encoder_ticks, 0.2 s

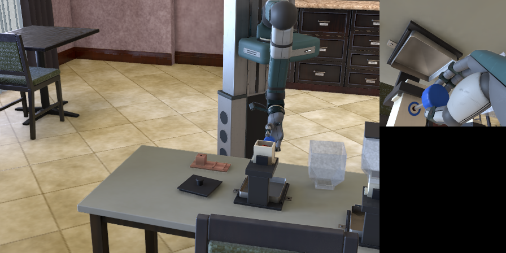R joints 34 76 134 -85 -155, 377 -250 880, 66 -75 0, 26 23 -94, 33, tips 16 22 124, 24 70 125, 6 69 125. Torso joints 791. Base. Camera 1693 -1330 1585, -81 46 -36, 50 87 -1
2438,2911,3567,1083,285,33,16,22,124,24,70,125,6,69,125,791,0,0,2048

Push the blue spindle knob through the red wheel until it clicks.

2437,2908,3558,1089,292,18,18,50,116,22,54,121,6,55,120,791,0,0,2048
